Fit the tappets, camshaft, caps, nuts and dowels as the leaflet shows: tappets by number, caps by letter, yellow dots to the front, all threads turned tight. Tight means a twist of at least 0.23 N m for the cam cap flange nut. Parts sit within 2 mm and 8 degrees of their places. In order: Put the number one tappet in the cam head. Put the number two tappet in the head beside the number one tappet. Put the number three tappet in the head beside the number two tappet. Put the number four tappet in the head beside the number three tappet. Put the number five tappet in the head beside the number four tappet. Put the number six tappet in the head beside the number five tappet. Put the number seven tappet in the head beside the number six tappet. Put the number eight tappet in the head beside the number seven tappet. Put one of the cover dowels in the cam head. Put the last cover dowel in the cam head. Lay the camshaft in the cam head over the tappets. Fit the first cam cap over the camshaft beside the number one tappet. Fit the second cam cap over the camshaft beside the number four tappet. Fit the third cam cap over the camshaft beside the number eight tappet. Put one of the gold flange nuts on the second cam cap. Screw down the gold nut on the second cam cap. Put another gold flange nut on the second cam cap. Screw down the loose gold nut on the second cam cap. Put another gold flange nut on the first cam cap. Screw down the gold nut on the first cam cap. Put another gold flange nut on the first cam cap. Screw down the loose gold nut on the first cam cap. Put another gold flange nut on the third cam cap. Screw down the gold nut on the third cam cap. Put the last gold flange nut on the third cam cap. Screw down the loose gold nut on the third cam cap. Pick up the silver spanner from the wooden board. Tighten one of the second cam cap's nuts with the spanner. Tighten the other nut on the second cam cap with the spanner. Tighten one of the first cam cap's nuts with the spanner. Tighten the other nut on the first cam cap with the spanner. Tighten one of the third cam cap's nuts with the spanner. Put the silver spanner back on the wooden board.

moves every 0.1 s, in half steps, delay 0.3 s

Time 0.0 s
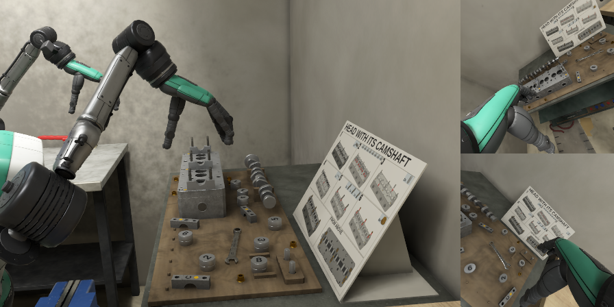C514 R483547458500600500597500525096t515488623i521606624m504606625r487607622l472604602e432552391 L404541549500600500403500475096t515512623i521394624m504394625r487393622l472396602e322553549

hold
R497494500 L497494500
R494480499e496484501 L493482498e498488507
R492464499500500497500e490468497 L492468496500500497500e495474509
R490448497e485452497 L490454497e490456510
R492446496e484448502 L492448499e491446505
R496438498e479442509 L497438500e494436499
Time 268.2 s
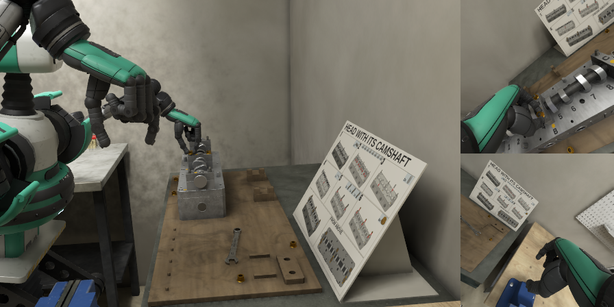C514 R463530397500600500600500507030t515516625i515578626m506544574r490540566l478539559e401544352 L466582577504600500401504512001t514465624i517442626m507456568r490460560l479460554e365566604

L500498500498626501500
L500498500499626498500
L502498499499628498500t503488496m500499498r499499499l500499499
L500498497497624500500
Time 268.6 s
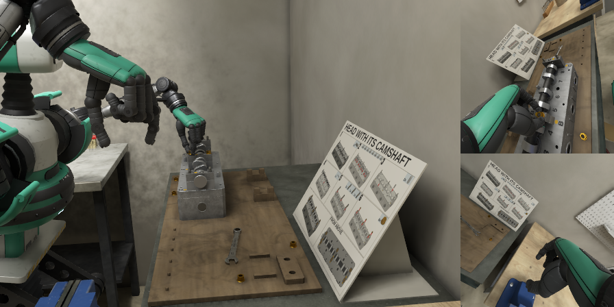C514 R463530397500600500600500507030t515516625i515578626m506544574r490540566l478539559e401544352 L466582577502600496445505583001t515465624i517442626m507456565r490459557l478459552e377556607

L500498497498588501500
L499498498500540500500
hold
hold
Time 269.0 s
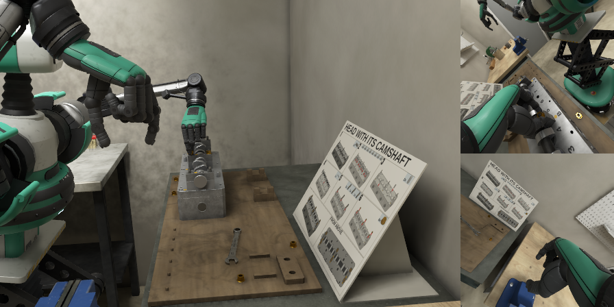C514 R464530397500600500600500507030t515516625i515578626m506544574r490540566l478539559e401544352 L466582577499600494527506596002t516466624i517443626m507455563r490458556l478458551e396542606

L498496501500450500500t501489496i501511496r500499499
L500496500501400502500t500495499i500504499
L497494500500374500500t501500500i500499500r500501500
L496496501502372499500t501501500i500499500r500501501e390582499
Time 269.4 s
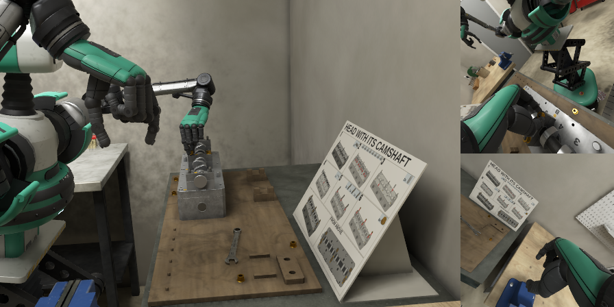C514 R464530397500600500600500507030t515516625i515578626m506544574r490540566l478539559e401544352 L466582577499600495526505596002t516466624i517443626m507455563r490458556l478458551e395543606

L498498501500372497500t501502500i500498500
L502500499500372497500t501502500i500499500e418572483
L500500500499376498500t500503500i500498499
L500498500499378498500t500502500i500498499e453532486
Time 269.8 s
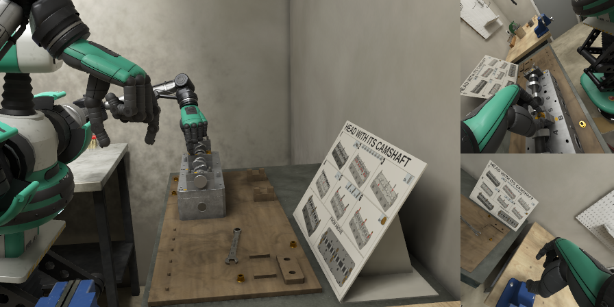C514 R463530397500600500600500507030t515516625i515578626m506544574r490540566l478539559e401544352 L465582577502600496451504587005t516467624i516440626m507455563r490458556l478458551e374558607

L499498498500378500500t499500500i500497500m500501504r500500502l500502503
L500498497502378499500i499498500r500501506l500501503e516484505
L500500497503378500500m500501508l501502505
L502498499503374500500m500500505r500500503l500500503
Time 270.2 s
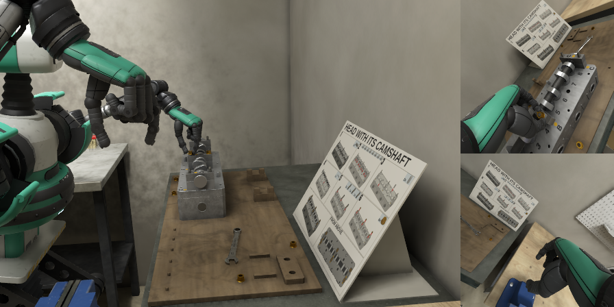C514 R463530397500600500600500507030t515516625i515578626m506544574r490540566l478539559e401544352 L466581577505600498402505519009t516470624i516438625m507455563r490458557l478458551e364564604

L503500500501372502500m500499504r500500502l500500503
L503498500503374500500m500500502r500500502l500500502
L500498500504396502500m500500502r500500502
L499498498504422502500m499500502r500500502l501500501e586440484
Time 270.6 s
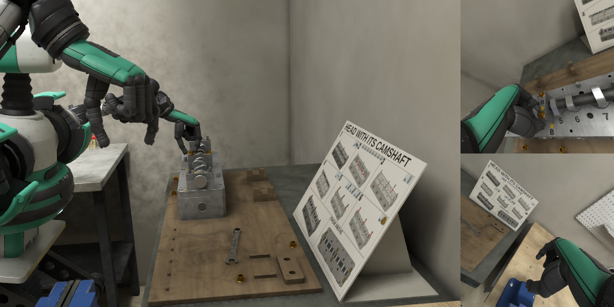C514 R463530397500600500600500507030t515516625i515578626m506544574r490540566l478539559e401544352 L465581577504600502422504438008t515469624i515436625m507456570r490459562l478460556e378553608

L499500498502440503500m499500502l501500501e559436482
L500498500501446502500e547422476
L500498503501450502500m500500501r500501501l500501501e539432475
L501496502501468502500
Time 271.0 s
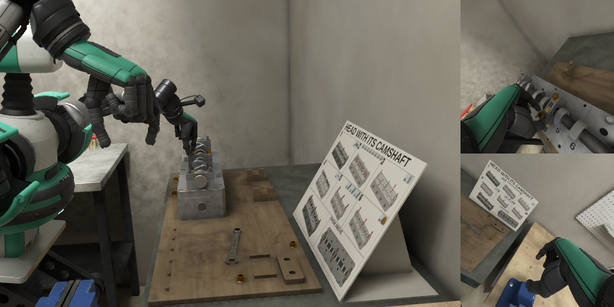C514 R464530397500600500600500507030t515516625i515578626m506544574r490540566l478539559e401543352 L466581577502600504477505403008t515469624i515436625m506456573r490459565l478460558e396540605

hold
hold
hold
hold
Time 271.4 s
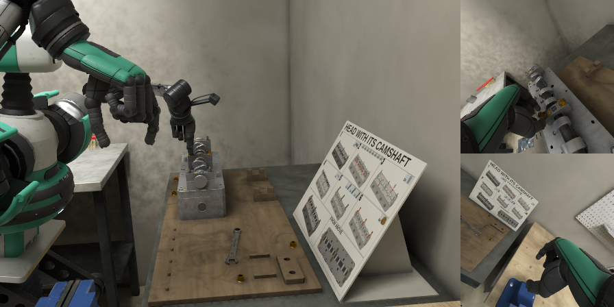C514 R464530397500600500600500507030t515516625i515578626m506544574r490540566l478539559e401544352 L466581577500600505505505400008t515469624i515436625m506456574r490460566l478461559e401531602

L500502500t500497500i500503500
Lt499495500i500505500
L499502498i500505500
L499502498500508500500t500495500i501506500
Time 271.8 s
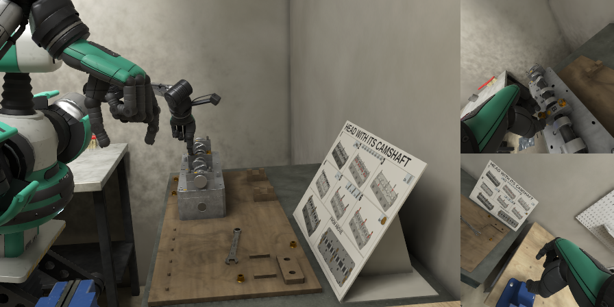C514 R463530397500600500600500507030t515516625i515578626m506544574r490540566l478539559e401544352 L466581577500600505505505400007t515469624i515437626m506456574r490460566l478461559e401531602

L499504498498550501500t500498499i500503499
L500502500497594500500t501494498i501508497m500500499r500499499l501500499e419590535
L498500501499620498500t501489496i502513495m500500497r500500497l501500497
L497500502500626497500t501489496i503515494
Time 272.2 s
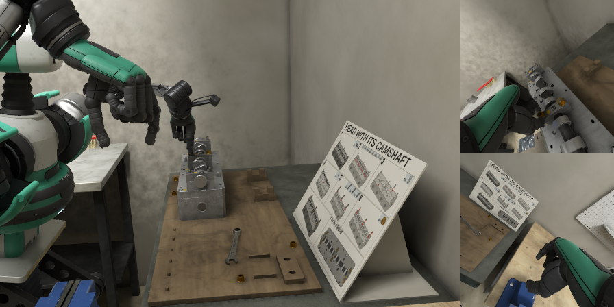C514 R464530397500600500600500507030t515516625i515578626m506544574r490540566l478539559e401544352 L466582577500600505492505400002t515465625i516440626m506456574r490460566l478461559e398533604

L498498501500628497500m500500497r500500497l501500497
L498500501500628500500i502513495m500500497r500500497
L500500500499626498500m500500497r500500497l500499498
L500498500498624497500i502513496m500500497r500500497l500500498
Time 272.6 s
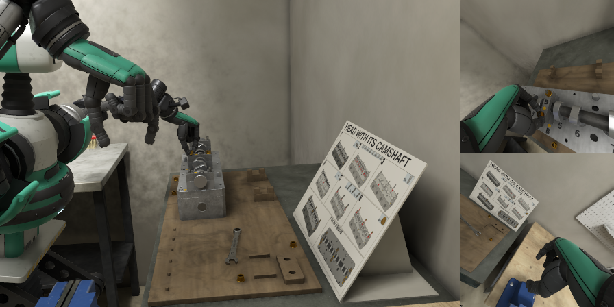C514 R463530397500600500600500507030t515516625i515578626m506544574r490540566l478539559e401544352 L466582577503600502420504441001t515464624i516441625m506456571r490460563l479461556e376557607

L500498500498622497500
L500498500498622497500m500500497r500499497l500499498
L500498500499624498500
L502498499499626498500m500500497l500499498
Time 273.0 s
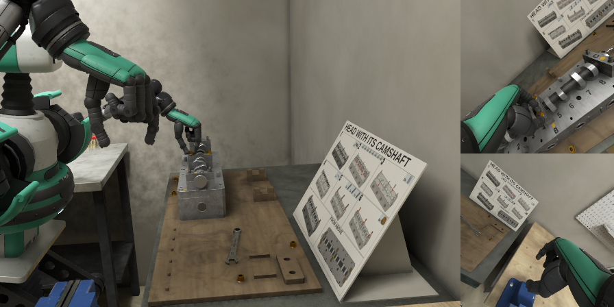C514 R463530397500600500600500507030t515516625i515578626m506544574r490540566l478539559e401544352 L466582577504600499403504523001t515464624i516441625m506456568r490460559l479461554e366566604

L500498500499626498500m500500497r500499499l500499499
L502498499499628498500
L502498499499628498500
L500498497498624501500t502488496m500499499r499499499
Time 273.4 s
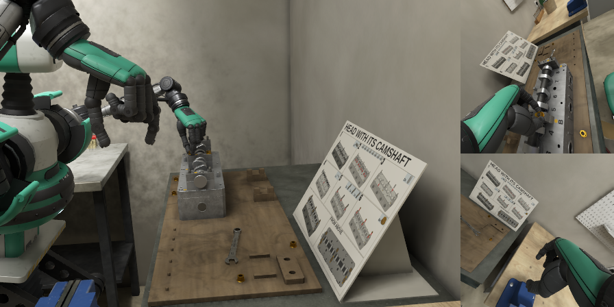C514 R463530397500600500600500507030t515516625i515578626m506544574r490540566l478539559e401544352 L466582577502600496454505589001t515465624i516442625m506456564r490459557l478459551e377556607

L500498497498586501500
L500498497500540500500
hold
hold
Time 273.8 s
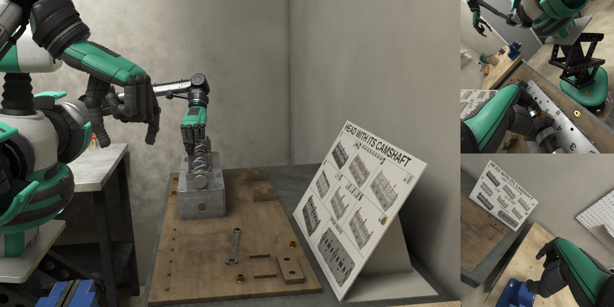C514 R464530397500600500600500507030t515516625i515578626m506544574r490540566l478539559e401544352 L466582577498600495532506595002t516466624i516443625m506455562r490458556l478458551e396542606

L499496498500450500500t500489497i501509497r500499499
L499494498501402502500t500495499i500504499
L496494501500374500500t501500500i500499500r500501500
L496496501500372500500t501501500i500499500r500501500e390582499
